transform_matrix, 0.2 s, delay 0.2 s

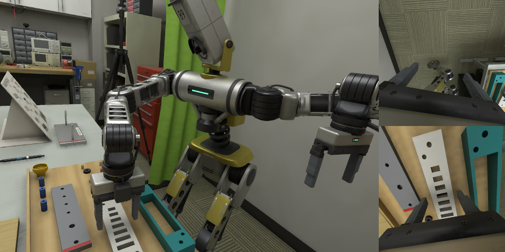R 496 92 52, 0 0 -100, -95 30 0, 72. L 169 450 206, 0 0 -100, 86 -51 0, 110. Base. Camera 743 481 441, -74 -60 -30, -65 75 11
right matrix: -0.304 -0.953 -0.001 0.496 -0.953 0.304 -0.004 0.092 0.005 0.000 -1.000 0.052; gripper: 0.072
left matrix: 0.507 0.862 0.003 0.169 0.862 -0.507 0.001 0.450 0.002 0.003 -1.000 0.206; gripper: 0.110
base: 0.000 0.000 0.000

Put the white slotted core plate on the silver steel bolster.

right matrix: -0.301 -0.954 -0.001 0.496 -0.954 0.301 -0.005 0.092 0.005 0.000 -1.000 0.033
left matrix: 0.507 0.862 0.003 0.169 0.862 -0.507 0.001 0.450 0.003 0.002 -1.000 0.206
